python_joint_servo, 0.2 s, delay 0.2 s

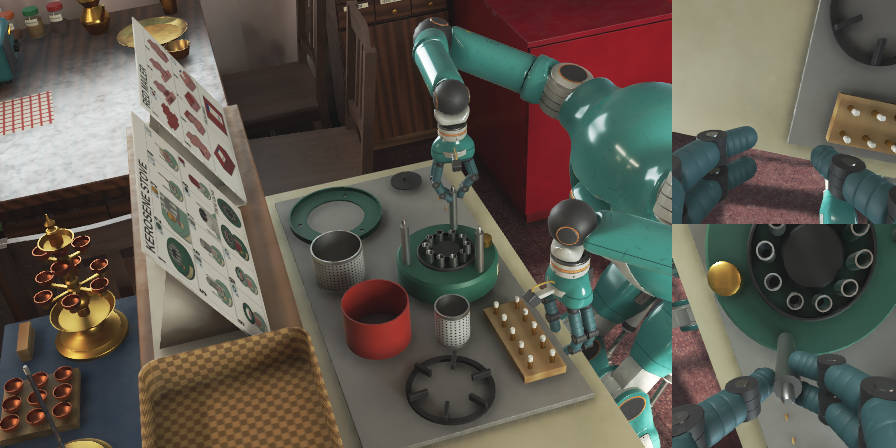R joints 127 73 -75 126 110 -90 94, 397 -145 170, 0 0 -100, 98 -21 0, 7, tips 0 -13 146, 12 11 147, -12 12 147. L joints 145 108 -97 118 -68 99 -42, 400 370 214, -1 0 -100, 14 -99 0, 35, tips 0 27 145, 12 -26 146, -12 -26 147. Torso joints 355. Base. Camera 929 1283 1245, -15 -79 -60, -96 26 -11
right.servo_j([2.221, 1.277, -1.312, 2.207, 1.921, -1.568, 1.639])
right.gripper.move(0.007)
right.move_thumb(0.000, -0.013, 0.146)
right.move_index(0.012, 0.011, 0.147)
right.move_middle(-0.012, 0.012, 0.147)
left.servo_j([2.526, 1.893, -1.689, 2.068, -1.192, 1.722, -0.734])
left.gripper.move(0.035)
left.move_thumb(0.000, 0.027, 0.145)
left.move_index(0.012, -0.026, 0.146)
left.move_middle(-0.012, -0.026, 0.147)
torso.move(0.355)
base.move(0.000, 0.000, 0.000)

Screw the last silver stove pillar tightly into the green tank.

right.servo_j([2.290, 1.278, -1.397, 2.199, 1.931, -1.524, 2.513])
right.gripper.move(0.000)
right.move_thumb(0.000, -0.003, 0.142)
right.move_index(0.012, 0.004, 0.144)
right.move_middle(-0.012, 0.006, 0.144)
left.servo_j([2.524, 1.893, -1.691, 2.067, -1.193, 1.720, -0.736])
